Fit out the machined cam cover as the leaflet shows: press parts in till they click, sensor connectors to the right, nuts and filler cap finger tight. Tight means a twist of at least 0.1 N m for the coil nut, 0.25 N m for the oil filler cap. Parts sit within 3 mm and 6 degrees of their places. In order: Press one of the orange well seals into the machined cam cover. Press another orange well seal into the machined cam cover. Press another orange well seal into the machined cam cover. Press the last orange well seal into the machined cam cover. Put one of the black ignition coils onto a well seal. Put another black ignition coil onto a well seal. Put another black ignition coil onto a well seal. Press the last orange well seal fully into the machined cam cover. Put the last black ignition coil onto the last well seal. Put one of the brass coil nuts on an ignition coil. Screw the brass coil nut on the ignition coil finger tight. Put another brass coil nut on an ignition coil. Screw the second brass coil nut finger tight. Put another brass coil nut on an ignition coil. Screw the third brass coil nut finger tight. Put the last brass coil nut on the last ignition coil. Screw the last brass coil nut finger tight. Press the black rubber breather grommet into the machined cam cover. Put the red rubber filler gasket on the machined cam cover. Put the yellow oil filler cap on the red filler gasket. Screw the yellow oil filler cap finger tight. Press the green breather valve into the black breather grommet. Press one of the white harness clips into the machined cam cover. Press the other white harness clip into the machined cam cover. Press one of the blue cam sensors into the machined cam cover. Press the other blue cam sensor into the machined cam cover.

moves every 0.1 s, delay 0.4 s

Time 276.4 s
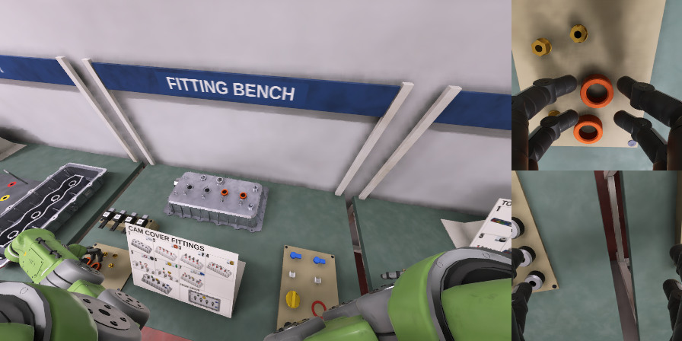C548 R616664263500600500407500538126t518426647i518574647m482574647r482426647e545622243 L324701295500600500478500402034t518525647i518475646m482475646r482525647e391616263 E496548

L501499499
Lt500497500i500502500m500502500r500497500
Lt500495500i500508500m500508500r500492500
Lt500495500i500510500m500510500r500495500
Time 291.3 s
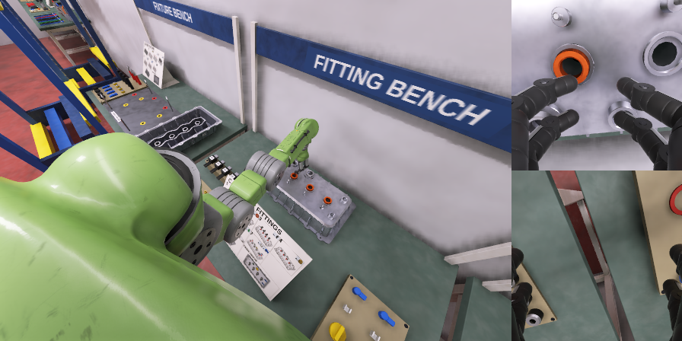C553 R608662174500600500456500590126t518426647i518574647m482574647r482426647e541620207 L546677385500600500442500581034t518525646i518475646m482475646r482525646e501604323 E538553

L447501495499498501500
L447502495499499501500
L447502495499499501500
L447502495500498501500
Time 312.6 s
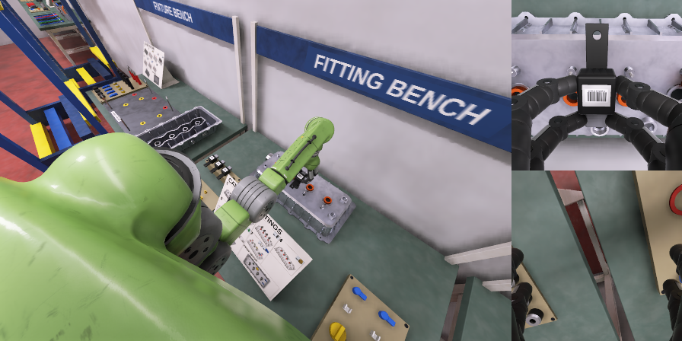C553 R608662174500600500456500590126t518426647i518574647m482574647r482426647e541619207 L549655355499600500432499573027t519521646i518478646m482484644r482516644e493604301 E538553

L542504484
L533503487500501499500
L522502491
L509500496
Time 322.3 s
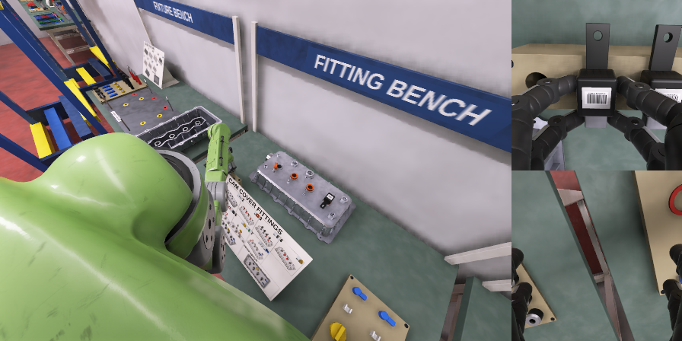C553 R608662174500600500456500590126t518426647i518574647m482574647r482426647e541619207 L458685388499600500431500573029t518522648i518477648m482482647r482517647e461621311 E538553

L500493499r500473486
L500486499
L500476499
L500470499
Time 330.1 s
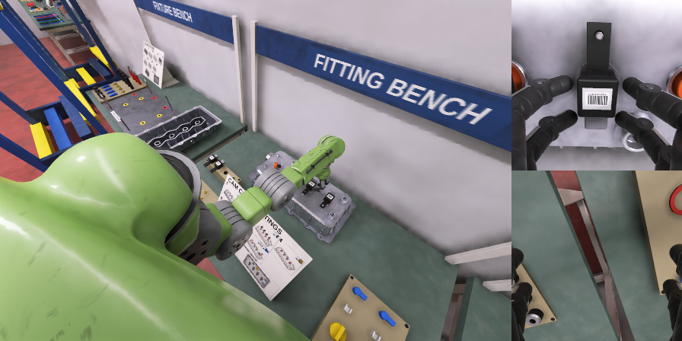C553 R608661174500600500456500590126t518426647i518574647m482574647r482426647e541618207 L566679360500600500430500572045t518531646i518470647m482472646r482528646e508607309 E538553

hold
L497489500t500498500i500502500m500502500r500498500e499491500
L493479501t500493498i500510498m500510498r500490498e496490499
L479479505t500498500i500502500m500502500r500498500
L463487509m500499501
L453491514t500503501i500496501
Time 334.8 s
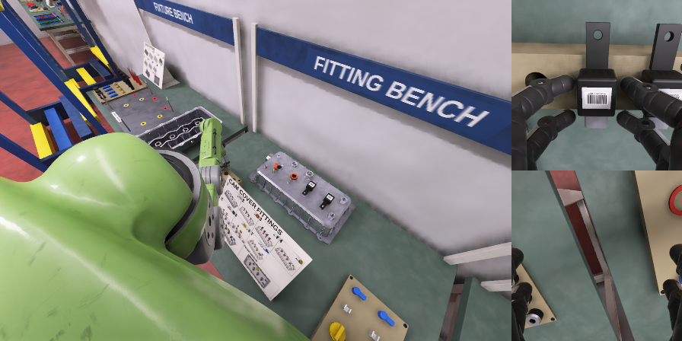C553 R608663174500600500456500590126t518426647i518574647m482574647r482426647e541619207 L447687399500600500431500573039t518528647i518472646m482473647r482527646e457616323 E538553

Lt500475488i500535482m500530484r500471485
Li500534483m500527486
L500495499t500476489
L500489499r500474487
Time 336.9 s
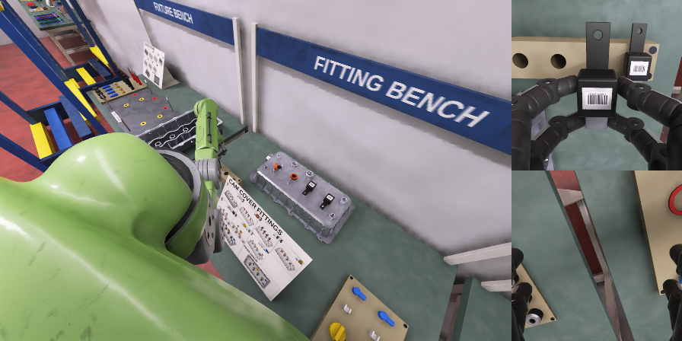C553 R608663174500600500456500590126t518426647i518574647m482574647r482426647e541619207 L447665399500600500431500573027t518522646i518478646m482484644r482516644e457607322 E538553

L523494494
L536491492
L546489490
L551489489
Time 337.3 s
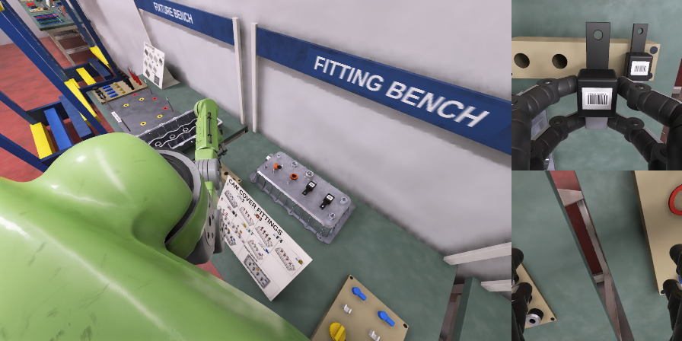C553 R608663174500600500456500590126t518426647i518574647m482574647r482426647e541619207 L448665399500600500431500573027t518522646i518478646m482484644r482516644e457607322 E538553

L552490489e520499493
L551491489
L551492489
L551494489
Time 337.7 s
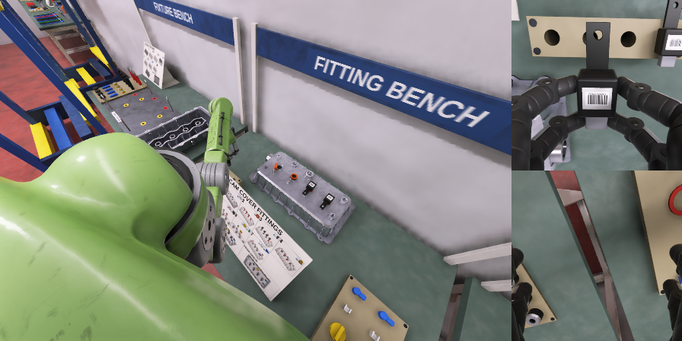C553 R608663174500600500456501590126t518426647i518574647m482574647r482426647e541619207 L465661395500600500431499573027t518522646i518478646m482484644r482516644e463607319 E538553

L551495489
L552495489
L552496489
L551497489
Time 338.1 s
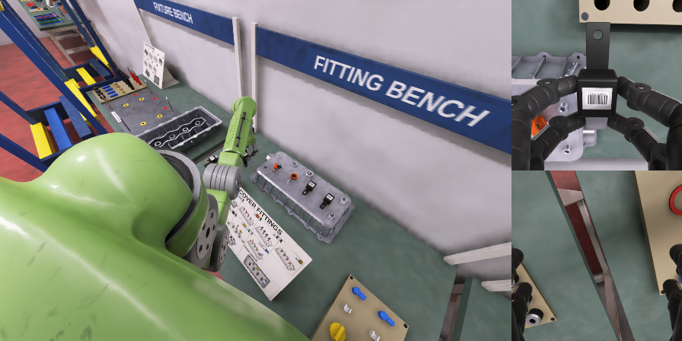C553 R608663174500600500456500590126t518426647i518574647m482574647r482426647e541619207 L488658390499600500431499573027t518522646i518478646m482484644r482516644e471605315 E538553

L552498489
L551500489
L550502489
L550504489
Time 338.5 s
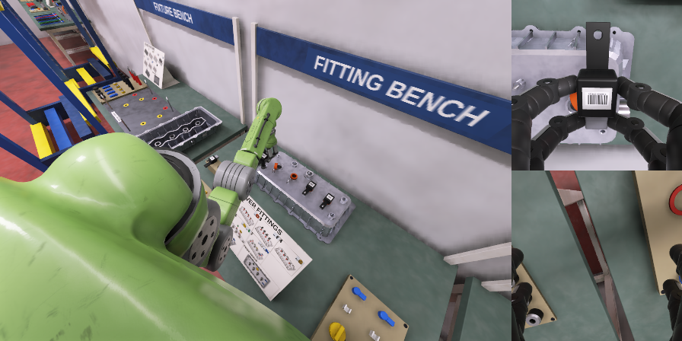C553 R608663174500600500456500590126t518426647i518574647m482574647r482426647e541619207 L511656386499600500431499573027t518522646i518478646m482484644r482516644e480603315 E538553

L547504490
L537503492i500535482m500526487
L525502494
L512500497
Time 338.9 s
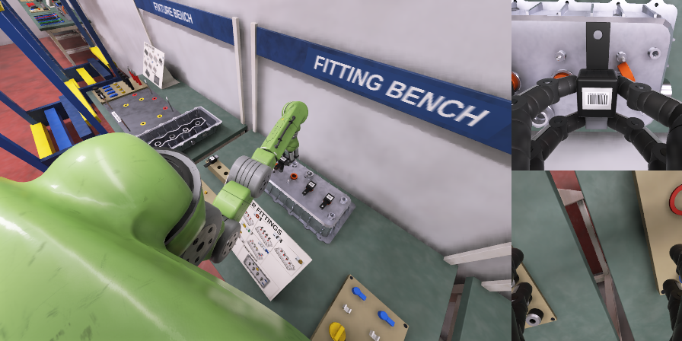C553 R608663174500600500456500590126t518426647i518574647m482574647r482426647e541619207 L534657381499600500431500573027t518522646i518478646m482484644r482516644e491600316 E538553

hold
hold
hold
L499499499
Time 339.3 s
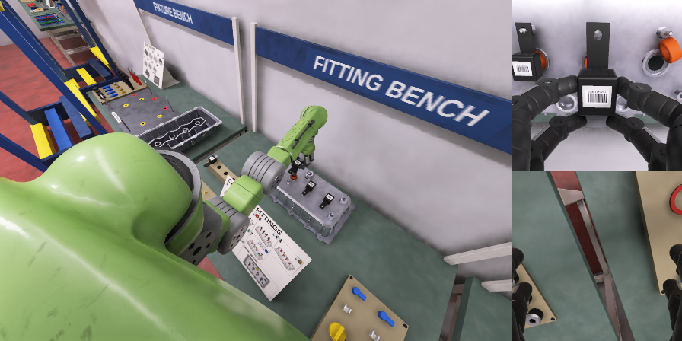C553 R608663174500600500456500590126t518426647i518574647m482574647r482426647e540619207 L548659378499600500431500573027t518522646i518478646m482484644r482516644e500598317 E538553

hold
L499499500
hold
hold
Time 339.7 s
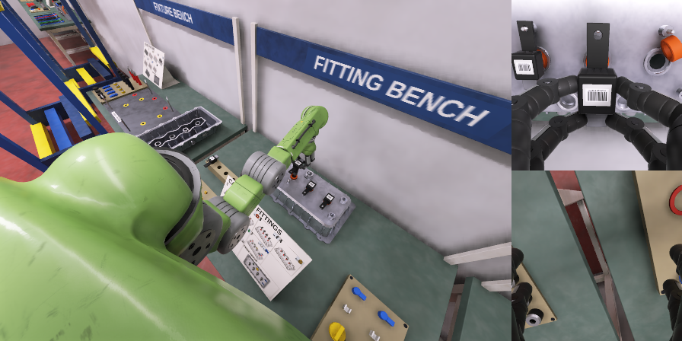C553 R608663174500600500456500590126t518426647i518574647m482574647r482426647e541619207 L549659378500600500431500573027t518522646i518478646m482484644r482516644e501598317 E538553

hold
L498505499
L499512499
L499517499
L499520499
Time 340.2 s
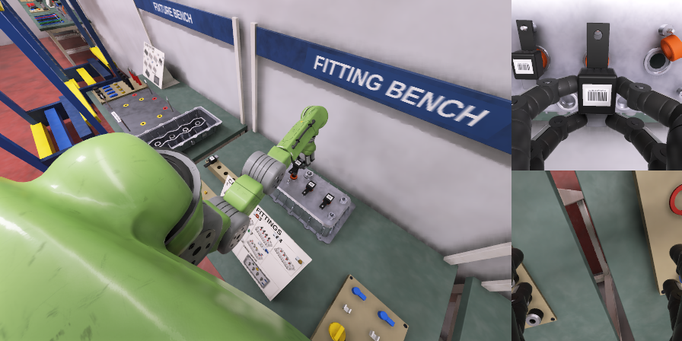C553 R608663174500600500456500590126t518426647i518574647m482574647r482426647e540619207 L549659378500600500431500573027t518522646i518478646m482484644r482516644e500598317 E538553

L498532498t500477490i500533484m500528485r500473486
L498543499
L497546499
L500522503
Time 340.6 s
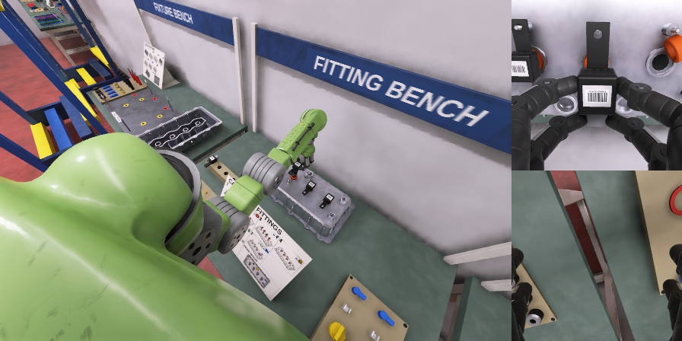C553 R608663175500600500456500590126t518426647i518574647m482574647r482426647e541619208 L549663379500600501431500573027t518521645i518478645m482484644r482516644e501599318 E538553

L499512499
L498508497
L498509497
L498509499
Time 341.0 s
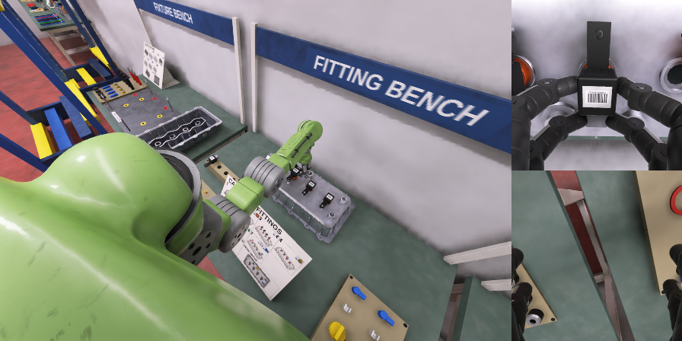C553 R608663174500600500456500590126t518426647i518574647m482574647r482426647e540619207 L548676378499600499431500573027t518522645i518478645m482484644r482516644e501604318 E538553

hold
hold
L499499499
Lt500482493i500526490m500521490r500479491
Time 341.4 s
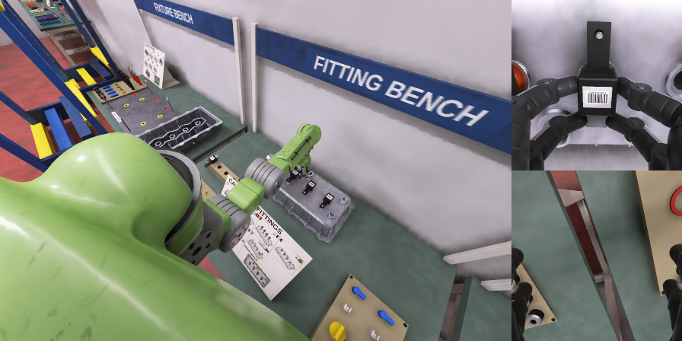C553 R608663175500600500456500590126t518426647i518574647m482574647r482426647e541619208 L549680379500600500431500573027t518522645i518478645m482484644r482516644e502606319 E538553

Lt500494498i500509497m500508497r500492497
Lt500501500i500499500m500499500r500500501
Lt500501500m500499500r500501500
Lt500501500i500499500m500499500r500501500
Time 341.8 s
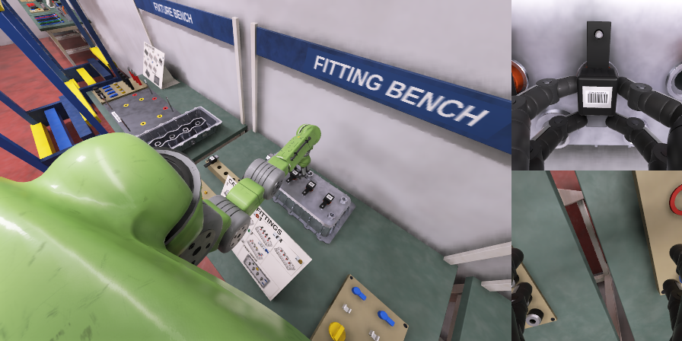C553 R608663174500600500456500590126t518426647i518574647m482574647r482426647e541619207 L549680378500600500431500573027t518522645i518478645m482484644r482516644e501606318 E538553

Lt500502500i500499500m500499500r500502500
Lt500505500i500495500m500493500r500507500
Lt500506500i500493501m500489501r500510501
Lt500504501i500495501r500509502
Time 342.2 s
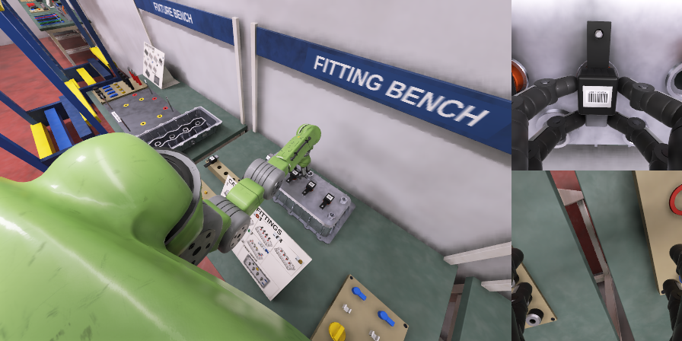C553 R608663174500600500456500590126t518426647i518574647m482574647r482426647e541619207 L549680378500600500431500573032t518524646i518476645m482482645r482518645e501606318 E538553

Lm500494502
Lm500497501r500503501
hold
Lm500499500
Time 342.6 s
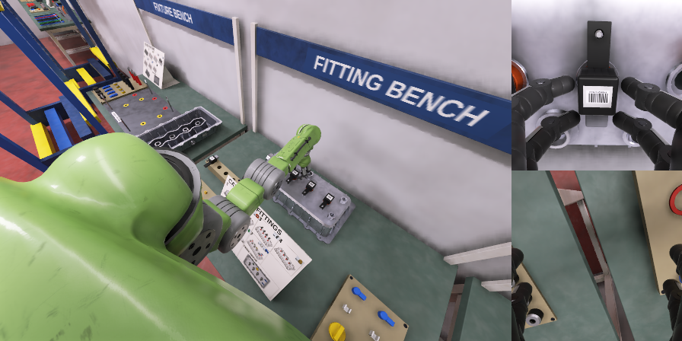C553 R608663174500600500456500590126t518426647i518574647m482574647r482426647e541619207 L549680378500600500431500573042t518530646i518471646m482475645r482526645e501606318 E538553

Lr500501500
hold
L499498500t500498500i500501500m500502500r500499500
L498490500t500496499i500506499m500506499r500494499
Re500499500 L494482500t500498500i500501500m500501500r500499500e496504499
L480481504t500495499i500506499m500506499r500493499
L466486508t500501501i500498501m500498501r500502501
L456491511
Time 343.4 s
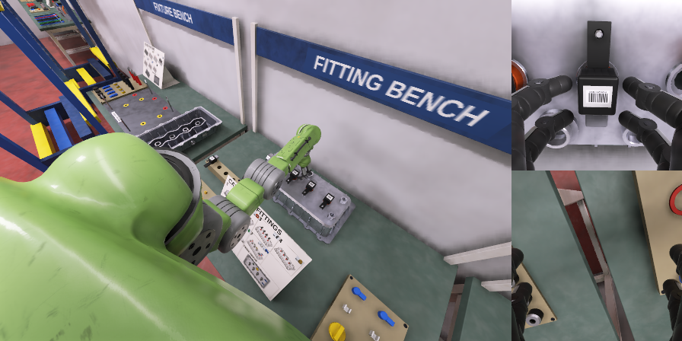C553 R608663174500600500456500590126t518426647i518574647m482574647r482426647e541619207 L549680378500600500431500573044t518530647i518470646m482470646r482530646e501606318 E538553

L450495513i500497501
L449497513t500501500
L450497513500499501500
L449497513
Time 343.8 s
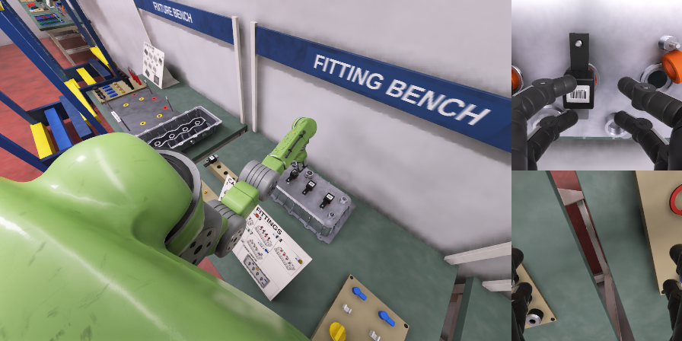C553 R608662174500600500456500590126t518426647i518574647m482574647r482426647e540618207 L541672380500600500431500573035t518526646i518474646m482474646r482525646e496607317 E538553

L450497513
L450499512
L450499512
L450500512
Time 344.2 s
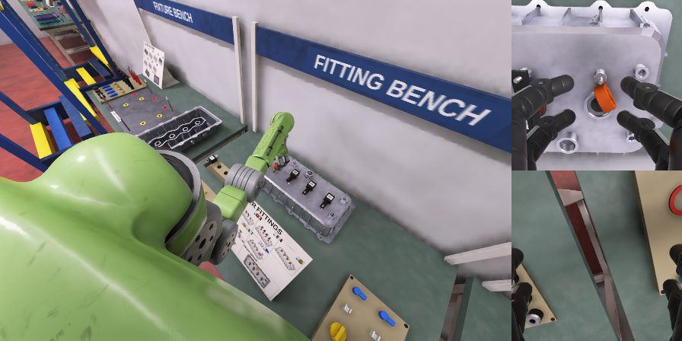C553 R608662174500600500456500590126t518426647i518574647m482574647r482426647e541618207 L519670386500600500431500572041t518528647i518472647m482472647r482528647e486609317 E538553

L449501512500499500500
L450502513
L450503513
L450504512
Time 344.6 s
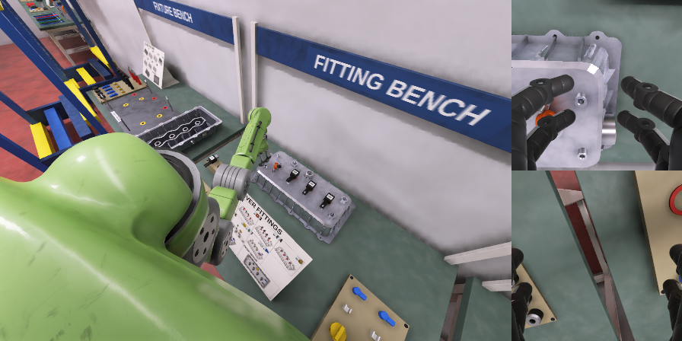C553 R608662174500600500456500590126t518426647i518574647m482574647r482426647e541618207 L497670393500600500431500572041t518529647i518472647m482472647r482528647e476610318 E538553

L451505512
L451505512
L451505512
L452506512
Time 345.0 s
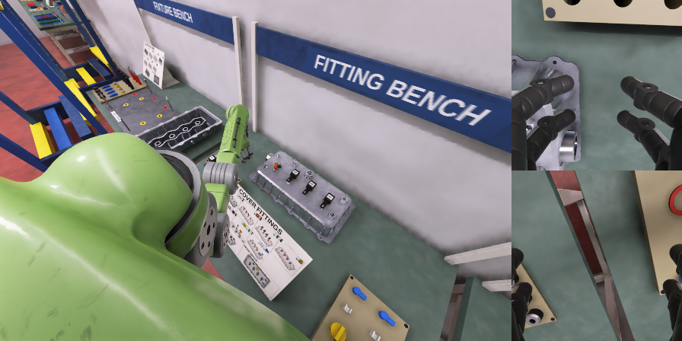C553 R608662174500600500456500590126t518426647i518574647m482574647r482426647e541618207 L475671399501600500430501572041t518529647i518472647m482472647r482528647e468610323 E538553

L455506511501499501500
L464504508
L476503505
L488501503
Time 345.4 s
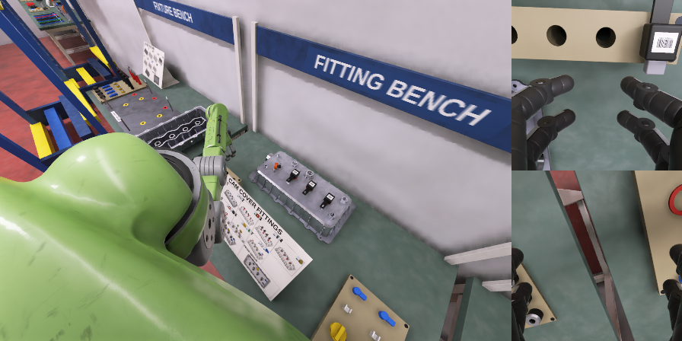C553 R608662174500600500456500590126t518426647i518574647m482574647r482426647e541618207 L453674405501600499430501572041t518529647i518472647m482472647r482528647e459609329 E538553

hold
hold
L501498498
hold
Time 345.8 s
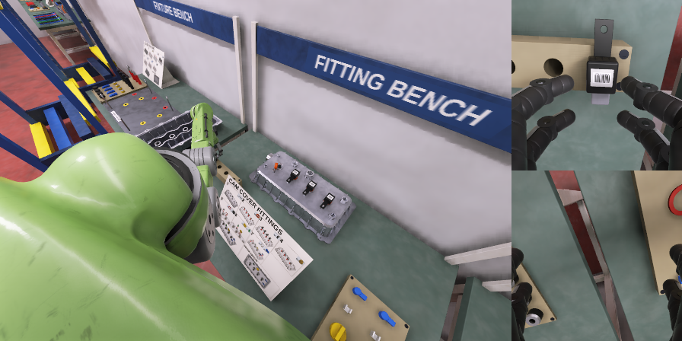C553 R608662174500600500456500590126t518426647i518574647m482574647r482426647e541618207 L438676410500600499430501571041t518529647i518472647m482472647r482529647e452606334 E538553

L500500498
L500506498500501500500
L501512498500502500500
L501515498
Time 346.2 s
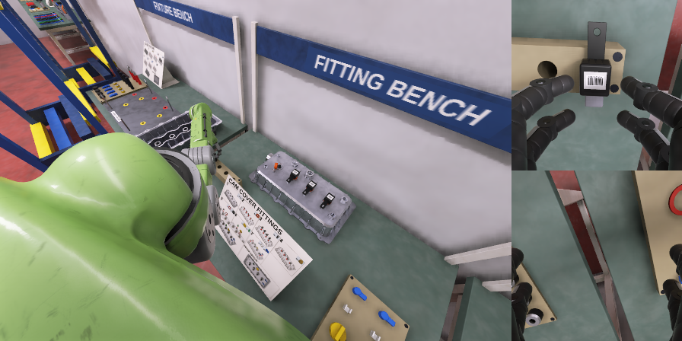C553 R608662174500600500456500590126t518426647i518574647m482574647r482426647e541618207 L437676410500600500430500571041t518529647i518472647m482472647r482529647e451606334 E538553

L501516498500501500500
L500513499
L500508499
L500504498
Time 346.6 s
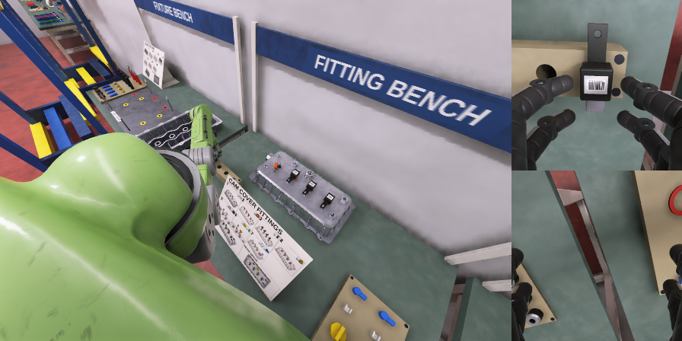C553 R608662174500600500456500590126t518426647i518574647m482574647r482426647e541618207 L437679410500600500431500572041t518529647i518472647m482472647r482529647e451607334 E538553

hold
hold
Lt500497500i500503500m500503500r500497500
Lt500491500i500508500m500509500r500491500
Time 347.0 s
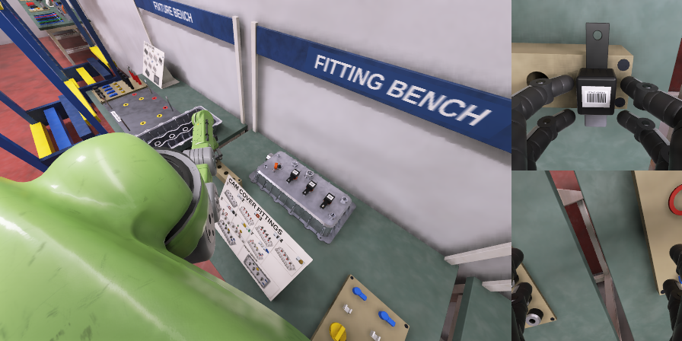C553 R608662174500600500456500590126t518426647i518574647m482574647r482426647e541618207 L437685410500600499431500573041t518529647i518472647m482472647r482529647e451608335 E538553

Lt500488500i500512500m500513500r500487500
Lt500497499i500504499m500504499r500496499
Lt500489495i500517494m500514494r500486494
Lt500480490i500530486m500525487r500475487
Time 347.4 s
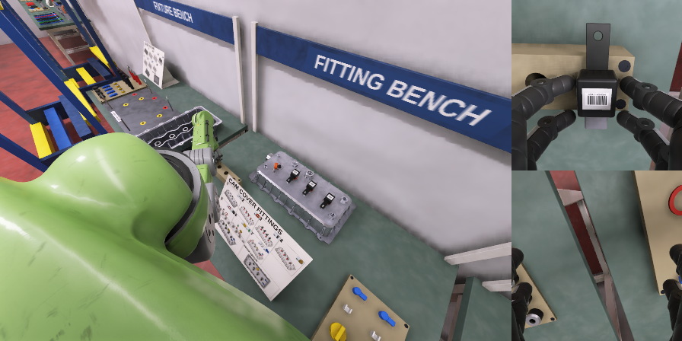C553 R608662174500600500456500590126t518426647i518574647m482574647r482426647e541618207 L437686410500600500431500573038t518527647i518473647m482473647r482527647e451609335 E538553

L500498499t500474488i500536482m500530484r500470484
L500492499
L500485499t500476489r500473486
L500476499
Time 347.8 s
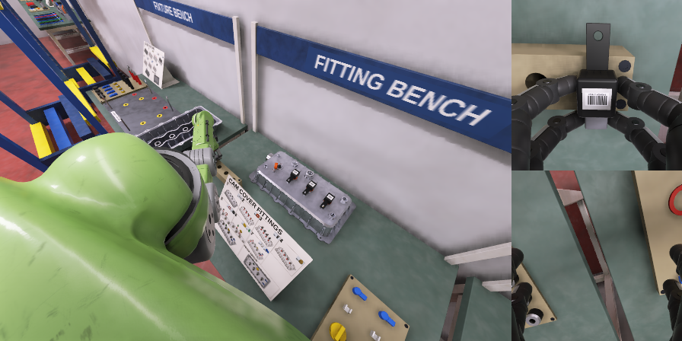C553 R608662174500600500456500590126t518426647i518574647m482574647r482426647e541618207 L437686409500600500431500573029t518522646i518477646m482483645r482517645e451609335 E538553

L500469499
L501464498
L501463498
L500469499
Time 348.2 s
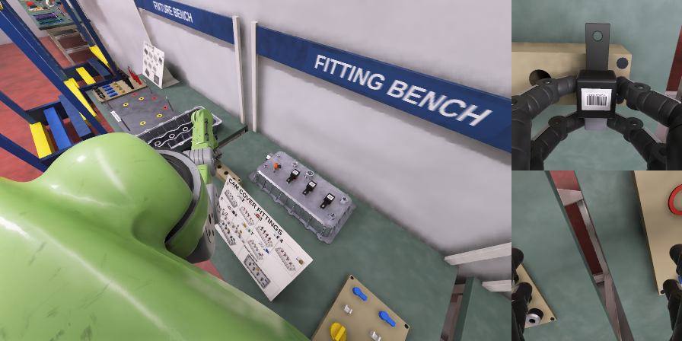C553 R608662174500600500456500590126t518426647i518574647m482574647r482426647e541618207 L437682409500600500431500573027t518521646i518478646m482484644r482515644e451608334 E538553

L500478499
L500488499
L500495499
hold
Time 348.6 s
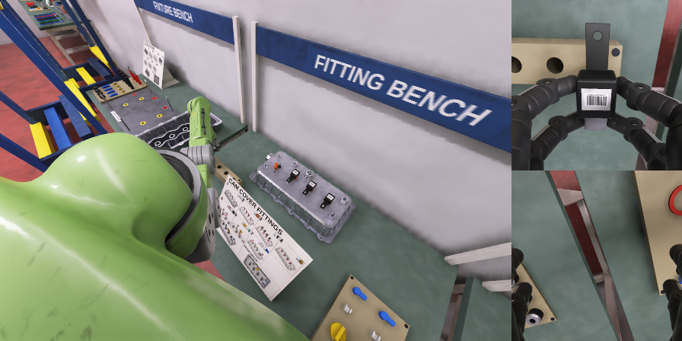C553 R608662174500600500456500590126t518426647i518574647m482574647r482426647e541618207 L437668410500600500431500573027t518521646i518478646m482484644r482515644e451604333 E538553

hold
hold
hold
L501497497
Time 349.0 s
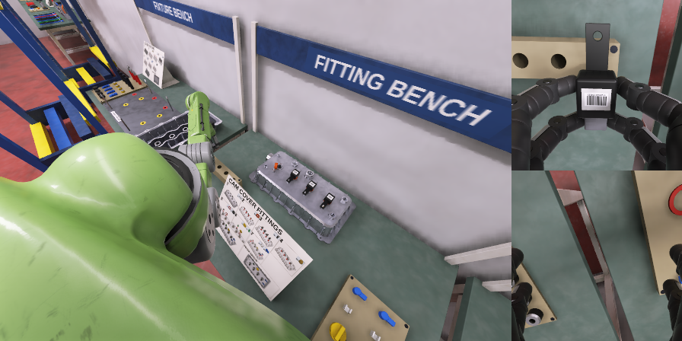C553 R608662174500600500456500590126t518426647i518574647m482574647r482426647e541618207 L437664410500600500431500573027t518521646i518478646m482484644r482515644e451601334 E538553

hold
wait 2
L512496497i500536481m500528486
L525493495
L539490494
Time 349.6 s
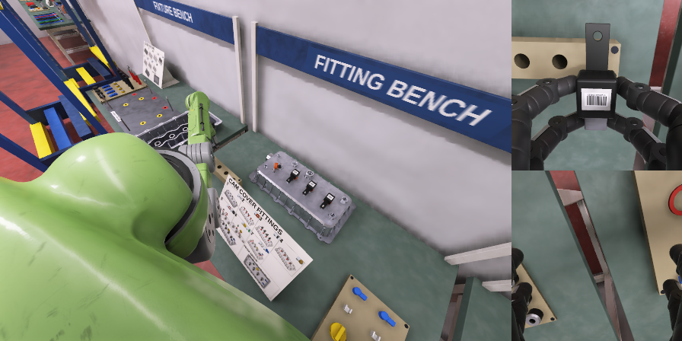C553 R608662174500600500456500590126t518426647i518574647m482574647r482426647e541618207 L437664409500600500431500573027t518521646i518478646m482484644r482515644e451601333 E538553

L548488492
L553488491
L554490491
L553491492
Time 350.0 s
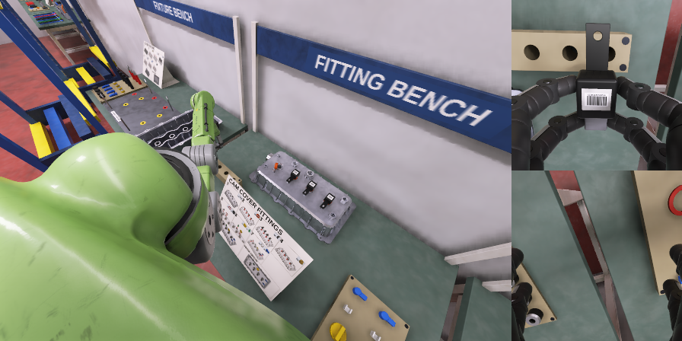C553 R608662174500600500456501590126t518426647i518574647m482574647r482426647e542618207 L445662408500600500431500573027t518521646i518478646m482484644r482516644e454602332 E538553

L553492492
L554494492
L554496492
L554497491
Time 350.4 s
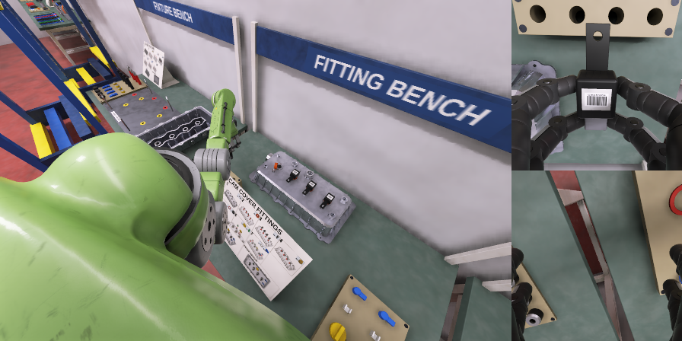C553 R608662174500600500456500590126t518426647i518574647m482574647r482426647e541618207 L467658405499600500431499573027t518521646i518478646m482484644r482516644e464601328 E538553

L554498491
L554500492
L553501492
L552502492
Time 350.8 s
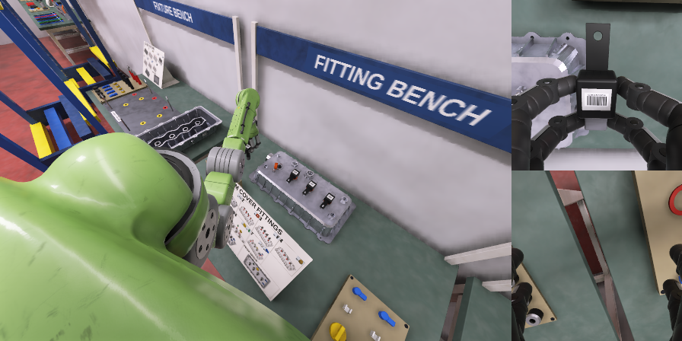C553 R608662174500600500456500590126t518426647i518574647m482574647r482426647e541618207 L491656401499600500431500573027t518521646i518478646m482484644r482516644e474600326 E538553

L550503492
L540502494
L527501495m500527487r500474487
L513499497
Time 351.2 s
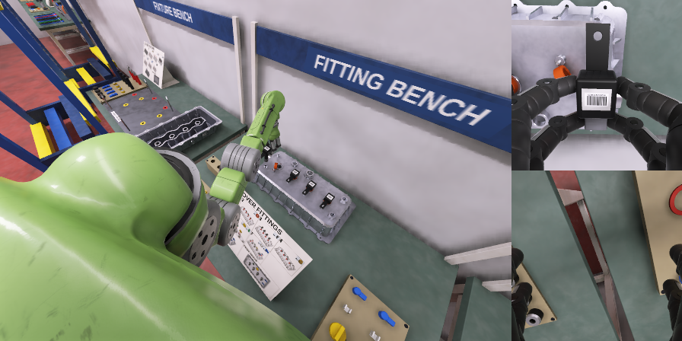C553 R608662174500600500456500590126t518426647i518574647m482574647r482426647e541618207 L515657398499600500431500573027t518521646i518478646m482484644r482516644e485597326 E538553

hold
L498499499
L498499499
hold
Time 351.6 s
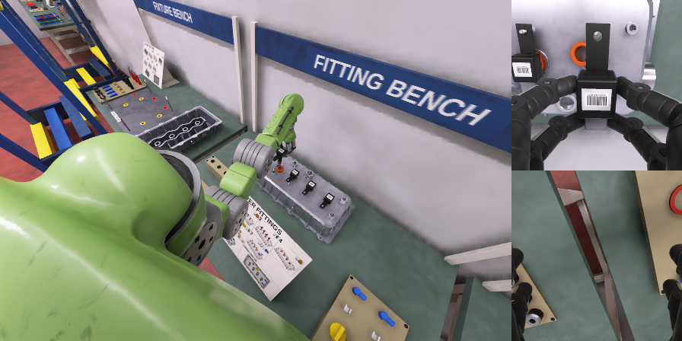C553 R608662174500600500456500590126t518426647i518574647m482574647r482426647e540618207 L531659395499600500431500573027t518521646i518478646m482484644r482516644e494595328 E538553

hold
L499499500500499500500
hold
hold
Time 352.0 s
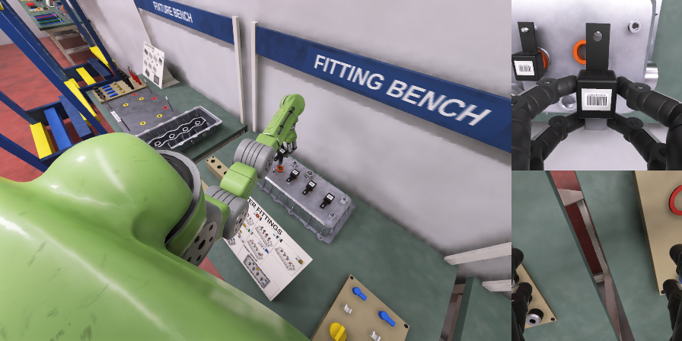C553 R608662174500600500456500590126t518426647i518574647m482574647r482426647e541618207 L531659396500600500431500573027t518521646i518478646m482484644r482516644e495595328 E538553

hold
L499504499
L499510499
L499513499
L499513499
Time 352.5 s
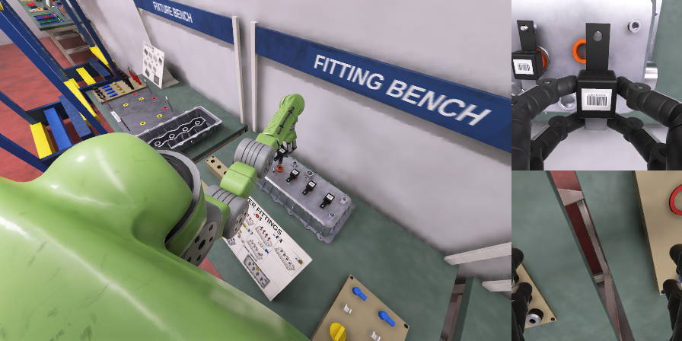C553 R608662174500600500456500590126t518426647i518574647m482574647r482426647e541618207 L531659396500600500431500572027t518521646i518478646m482484644r482516644e494595328 E538553

L499518499
L499523499
L499523499
L499519499
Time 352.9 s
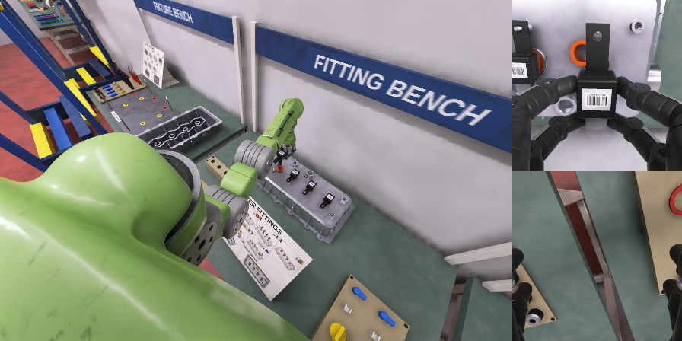C553 R608662174500600500456500590126t518426647i518574647m482574647r482426647e541618207 L531664396500600499431500572027t518521646i518478646m482484644r482516644e494596328 E538553

L499515499
L499512498
L499509498
L499508498
